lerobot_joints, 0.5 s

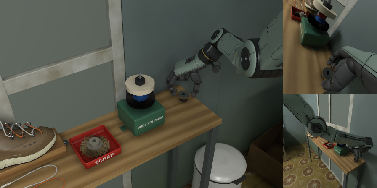R joints 31 31 44 38 -68 -85, 641 -196 41, 0 0 -100, 75 66 0, 55, tips 20 19 149, 30 93 150, 8 94 150, -13 48 79. Torso joints 787. Camera -111 525 827, 65 -45 -61, -58 -82 -2
{"j1.pos": 31.1, "j2.pos": 31.2, "j3.pos": 44.2, "j4.pos": 38.1, "j5.pos": -67.8, "j6.pos": -85.1, "grip.pos": 48, "thumb_x.pos": 19.7, "thumb_y.pos": 19.0, "thumb_z.pos": 148.6, "index_x.pos": 30.4, "index_y.pos": 93.4, "index_z.pos": 150.0, "middle_x.pos": 8.5, "middle_y.pos": 93.5, "middle_z.pos": 149.6, "ring_x.pos": -13.4, "ring_y.pos": 48.1, "ring_z.pos": 79.3, "t1.pos": 786.7}

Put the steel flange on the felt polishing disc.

{"j1.pos": 31.1, "j2.pos": 32.1, "j3.pos": 40.9, "j4.pos": 38.8, "j5.pos": -65.9, "j6.pos": -86.8, "grip.pos": 34, "thumb_x.pos": 19.8, "thumb_y.pos": 26.2, "thumb_z.pos": 148.6, "index_x.pos": 30.4, "index_y.pos": 83.7, "index_z.pos": 149.9, "middle_x.pos": 8.4, "middle_y.pos": 83.8, "middle_z.pos": 149.6, "ring_x.pos": -13.4, "ring_y.pos": 48.1, "ring_z.pos": 79.4, "t1.pos": 786.7}
